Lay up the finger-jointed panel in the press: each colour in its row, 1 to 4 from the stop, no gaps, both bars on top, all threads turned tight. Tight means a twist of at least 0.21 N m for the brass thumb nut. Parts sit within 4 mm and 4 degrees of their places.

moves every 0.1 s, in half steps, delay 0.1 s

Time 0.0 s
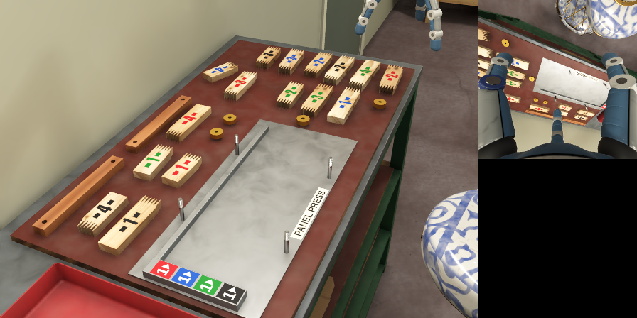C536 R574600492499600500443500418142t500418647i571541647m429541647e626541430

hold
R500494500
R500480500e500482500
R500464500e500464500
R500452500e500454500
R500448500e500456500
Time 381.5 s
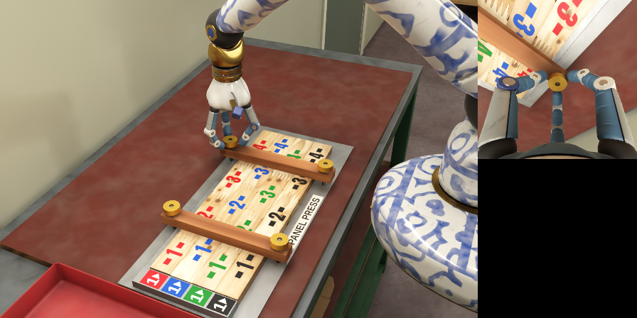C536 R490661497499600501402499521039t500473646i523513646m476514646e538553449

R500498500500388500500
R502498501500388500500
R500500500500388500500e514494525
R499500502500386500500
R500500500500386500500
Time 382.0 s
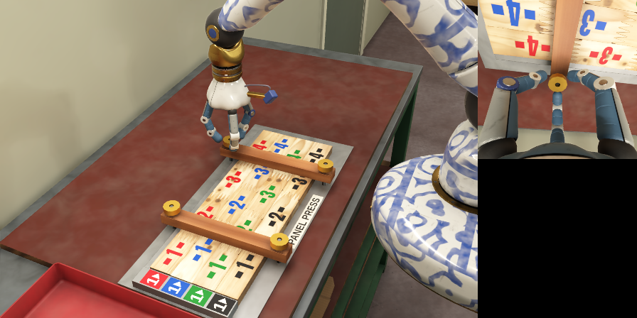C536 R490661497500600500424500435039t500473646i523513646m476514646e542551457

R502498501500388500500
R500500500500388500500
R500500500500388500500e512498524
R500502500500388500500
R500504500500394500500
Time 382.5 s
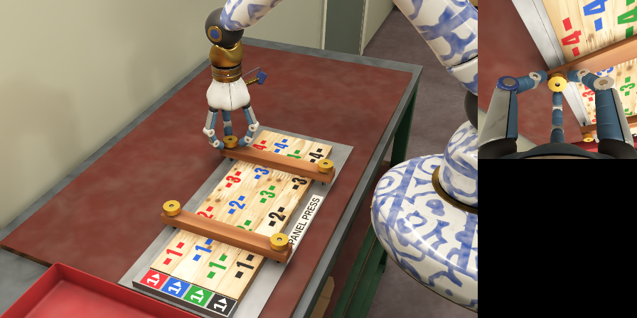C536 R490661497500600501526501403039t500473646i523513646m476514646e546550464

R500504500500432500500
R500502500500474500500
hold
hold
Rt500502500i499499500m502499500
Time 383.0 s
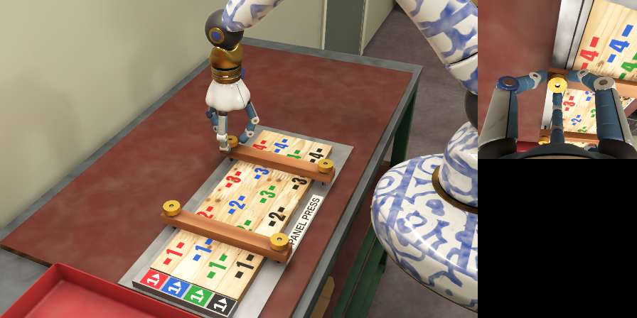C536 R490662497500600501570501428039t500473646i523513646m476514646e548550468

Rt500504500i497498500m503498500
Rt500504500m503498500
Rt500504500i497498500m503498500
Rt500504500i497498500m503498500
Rt500504500i497498500m504498500
Rt500502499i498499499m503498499
Rt500508496i490495495m510494495
Rt500514493i483491491m517490490
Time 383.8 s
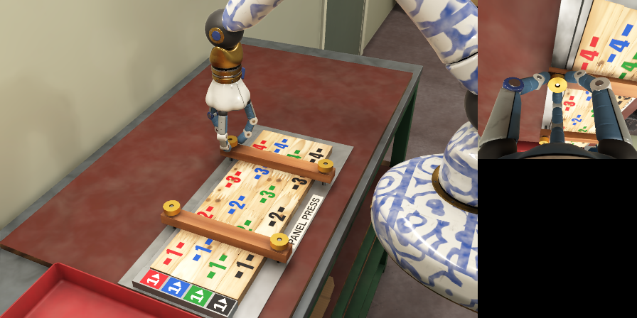C536 R490662497500600501570501428029t500478647i520511646m480512647e548550468

Rt500516493i481489490m519489489
R500498500500508500500t500515493i482490490
R500498500500546500500
R501498498499586502500
R501498498500608500500e485500469
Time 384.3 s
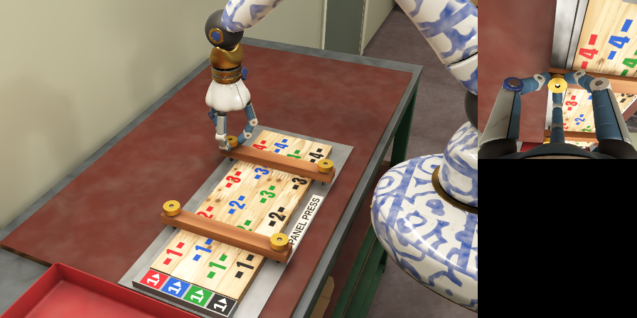C536 R490662497500600501560501420026t500480646i518510645m481511646e547550467

R501498498500612500500
R500498500500614500500
R500498500500614500500
R500498500500614500500e484506468
R500498500500614500500
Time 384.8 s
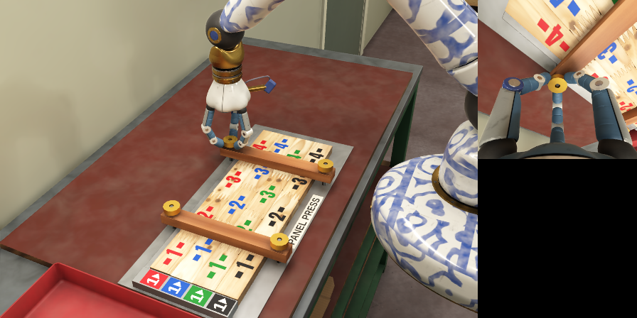C536 R490662497500600501465500406026t500480646i518510645m481511646e544550460

R500498500500612500500
R500498500500612500500
R500498500500614500500e482508467
R500498500500614500500
R500498500500614500500
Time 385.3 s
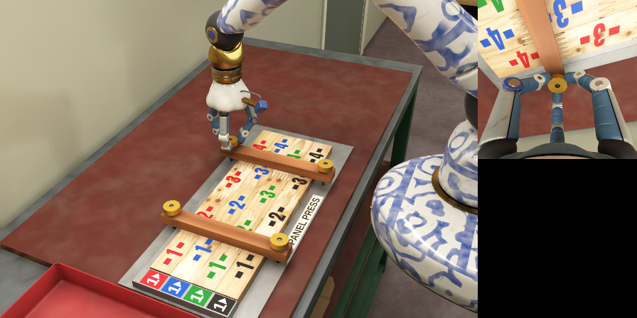C536 R490662497500600500402500482026t500480646i518510645m481511646e539552452

R500498500500612500500
R500498500500612500500
R500498500500614500500e482516467
R500498500500614500500
R500498500500614500500
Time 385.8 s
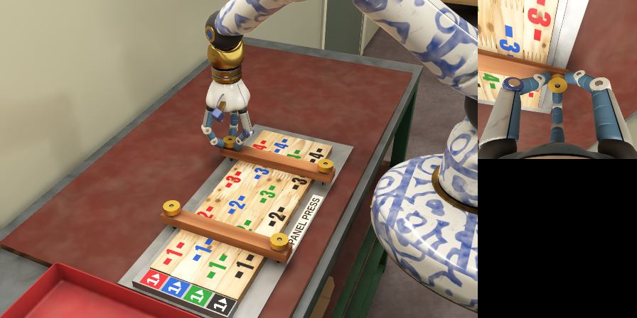C536 R490662497500600500426500567026t500480646i518510645m481511646e535556444

R502498501500612500500
R502498501500612500500e484522468
R502498501500614500500
R500498500501614498500
R502498501501614498500
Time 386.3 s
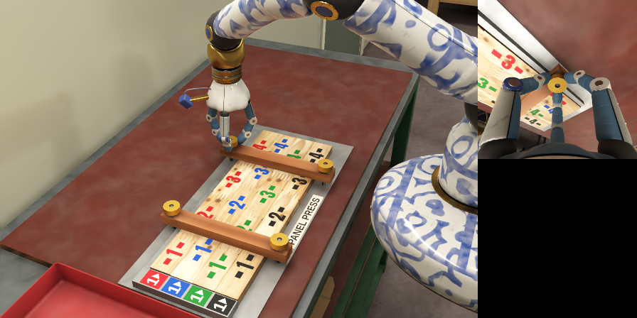C536 R489662497499600500529500596026t500480646i518510645m481511646e531561437

R502498501500614500500
R502498501500614500500e485528474
R502498501500612500500
R500498500501612498500
R502498501500614500500
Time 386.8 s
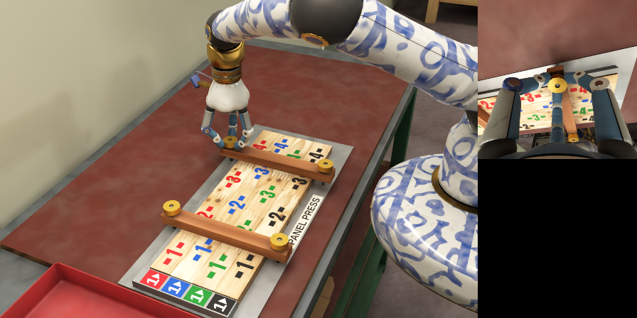C536 R489662497499600500597501525026t500480646i518510645m481511646e527568431

R503498500500614500500e488528479
R503498500500606500500
R500498500500568500500
R500498500500526500500
Ri483489490m518489490
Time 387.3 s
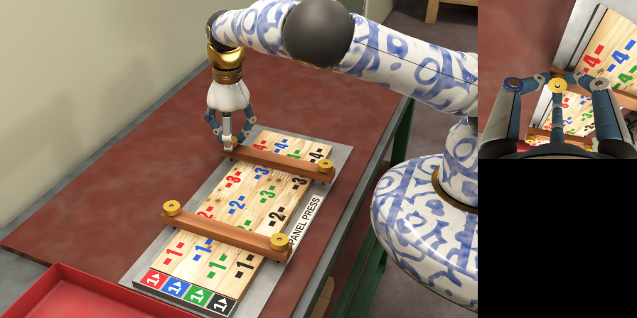C536 R489662497499600501580502440026t500480646i518510645m481511646e524574427

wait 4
R501496498
hold
hold
Rt500509496i490493495m512493495
Rt500504498i495497498m505497498
Rt500500499i499500500m500500499
Rt500499500i501500500m499501500
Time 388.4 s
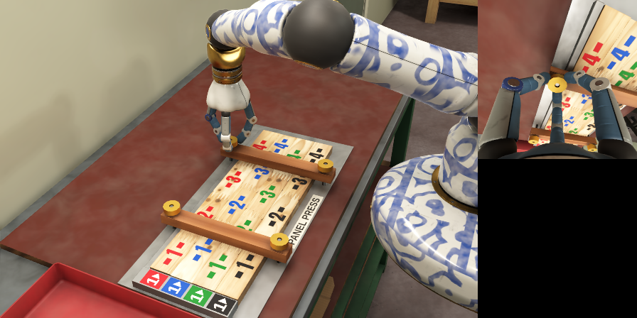C536 R489662497499600501579501439027t500478646i519510646m481510646e524574426

Rt500499500i501501500m499501500
Rt500499500i502501500m499501500
Rt500498500m498501500
hold
Rt500498500i501501500
Rt500498500i502501500m499501500
Rt500498500i502502500m499501500
R502498501500468500500
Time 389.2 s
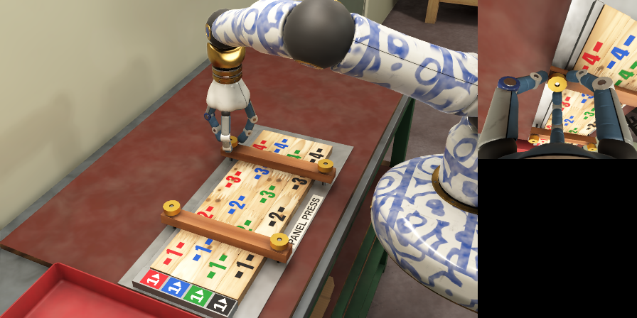C536 R489661497499600501579501439036t500474646i522512646m478513646e524574426

R502494501500424500500m499501500
R500494500500396500500e509478514
R499496502500388500500
R500500500500386500500
R500498500500386500500
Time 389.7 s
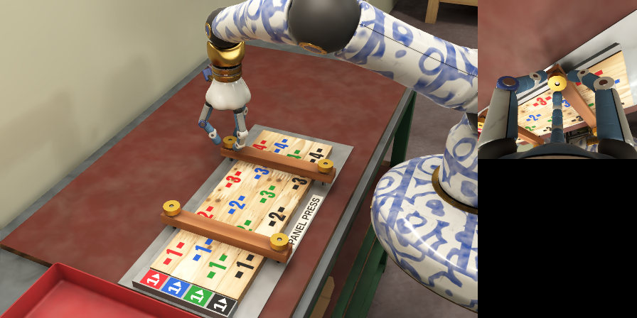C536 R489661497499600501600501499038t500473646i523514646m477514646e526569429

R500498500500388500500e514474518
R498500499500388500500
R500500500500386500500
R500498500500386500500
R500498500500388500500e516478522
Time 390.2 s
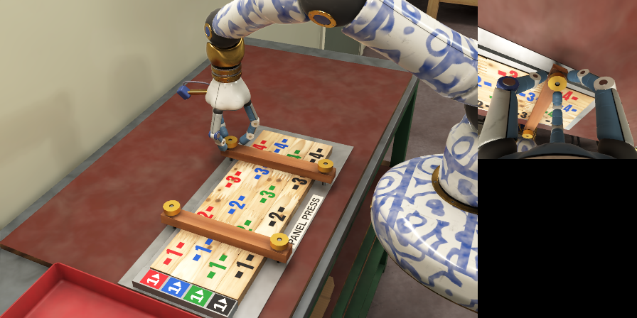C536 R489661497499600501544500590038t500473646i523514646m476514646e530562435

R501500498500388500500
R501500498500386500500
R502498501499386502500
R502498501500388500500e515482526
R500500500500388500500
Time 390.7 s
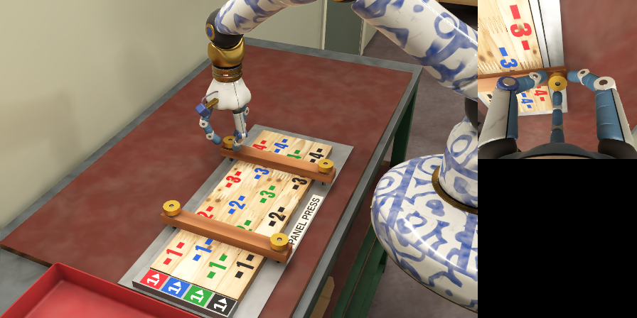C536 R490661497499600500446499584038t500473646i523514646m476514646e535556442

R500500500500386500500
R502500501500386500500
R500498500500388500500e514490525
R500498500500388500500
R500500500500388500500
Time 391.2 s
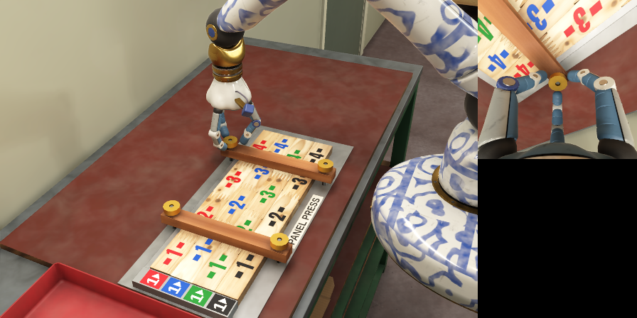C536 R490661497499600501400499508038t500473646i523514646m476514646e539553450

R502500501500388500500
R500500500500386500500
R500500500500386500500e512494524
R500498500500388500500
R500498500500388500500
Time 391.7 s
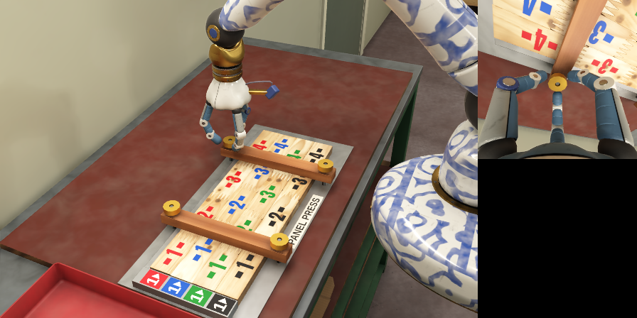C536 R490661497499600500450500414038t500473646i523514646m476514646e543550457

R500500500500388500500
R500500500500386500500
R500502500500386500500
R500504500500388500500
R500504500500420500500
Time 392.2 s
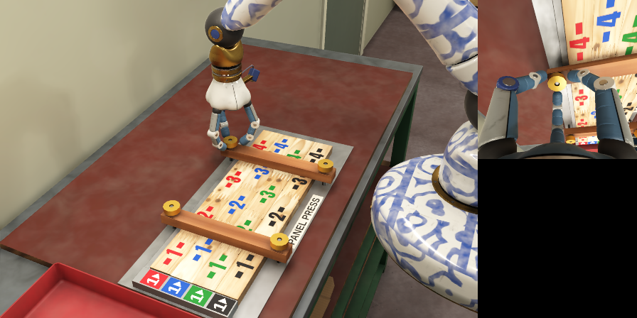C536 R490661497500600500548500412038t500473646i523514646m476514646e547550465

R500502500500464500500
Re499500494
hold
hold
hold
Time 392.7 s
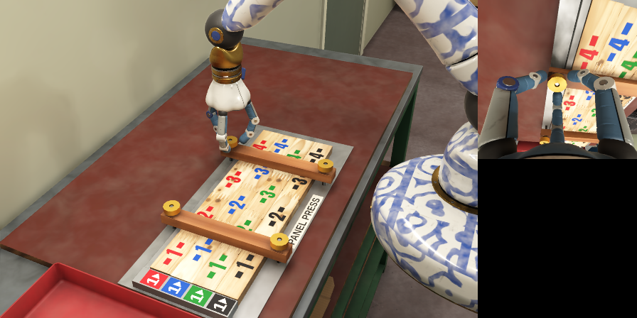C536 R490662497500600500569500427038t500473646i523514646m476514646e548550467

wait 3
R500502500
hold
R500500500
hold
Rt500503500i498498500m502499500
Rt500504500i497498500m503498500
Rt500504500
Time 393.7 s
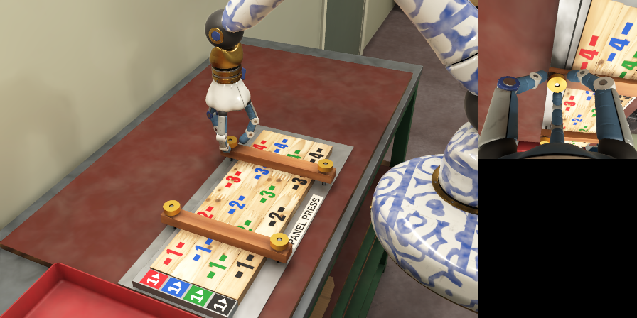C536 R490662497500600500569500427036t500474646i522513646m477513646e547550467

Rt500504500i497498500m503498500
Rt500504500i497498500m503498500
Rt500499500i497498500m503498500
Rt500503499i496498499m504498499
Rt500510496i489494495m511494495
Rt500516493i482490490m518490490
Rt500516492i482489489m519489489
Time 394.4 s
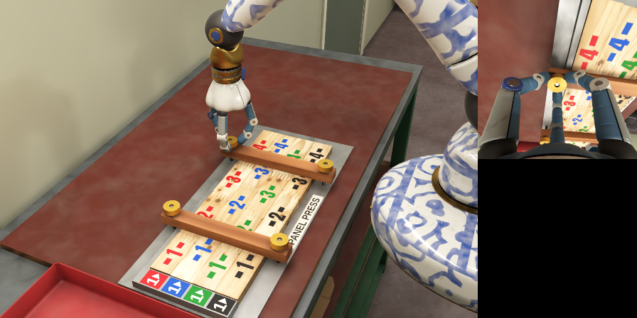C536 R490662497500600500569500427027t500479646i518511646m481511646e547550467

R500498500500514500500t500515493
R500498500500554500500
R500498500500592500500i482490490
R502498501500610500500m517488490
R502498501500614500500
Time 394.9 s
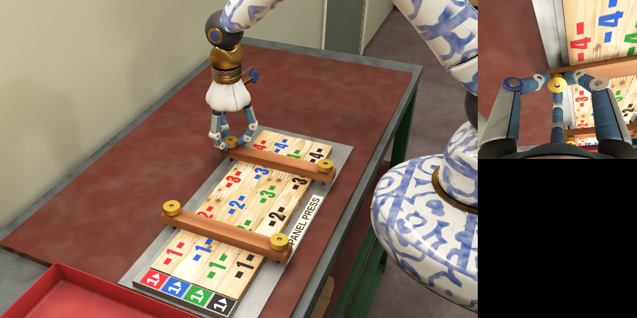C536 R490662497500600500530500405026t500479646i518510646m482511645e546550465

R502498501500614500500e482502467
R500498500500614500500
R500498500500612500500
R502498501500612500500
R502498501500614500500
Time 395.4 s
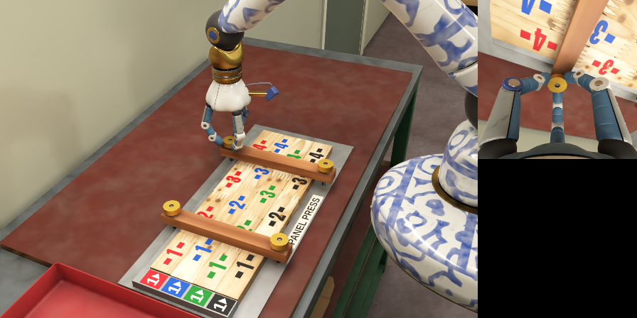C536 R490662497499600500434500425026t500479646i518510646m482511645e542551457

R500498500500614500500e482510467
R500498500500614500500
R500498500500614500500
R502498501500612500500
R502498501500612500500i481491490m516487490
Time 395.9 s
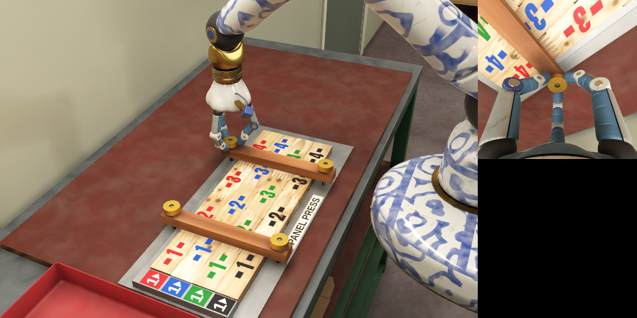C536 R490662497499600500400499508026t500479646i518510646m482511645e538553450

R501498498500614500500e482516467
R501498498500614500500
R500498500500614500500
R502500501500614500500
R502498501500612500500e482522470
